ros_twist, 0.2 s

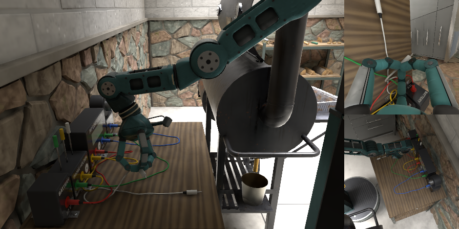R 527 19 955, -9 66 -75, 64 61 46, 0, tips 0 -10 137, 4 3 134, -9 5 138. Base. Camera 493 626 1354, -8 -93 -37, -100 9 -2

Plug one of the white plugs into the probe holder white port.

twist: {linear: {x: 0.073, y: -0.062, z: -0.002}, angular: {x: 0.27, y: 0.04, z: -1.24}}
gripper: {position: 0.012}
thumb: {thumb_x: 0.000, thumb_y: 0.000, thumb_z: 0.000}
index: {index_x: 0.000, index_y: 0.000, index_z: 0.000}
middle: {middle_x: 0.000, middle_y: 0.000, middle_z: 0.000}
cmd_vel: {linear: {x: 0.000, y: 0.000}, angular: {z: 0.00}}
